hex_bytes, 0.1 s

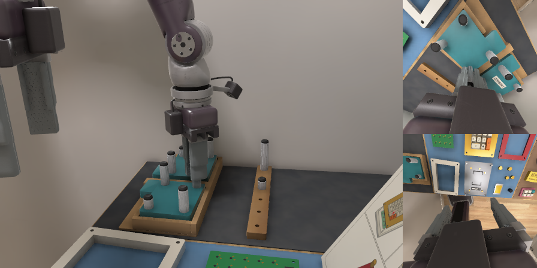R -167 116 326, 0 100 0, 5 0 -100, 94. L -19 286 612, 1 100 0, -41 0 91, 15. Camera 1203, -1 34 94, 100 3 0

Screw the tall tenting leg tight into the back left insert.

80080080080080080000080080080080080080DFFF
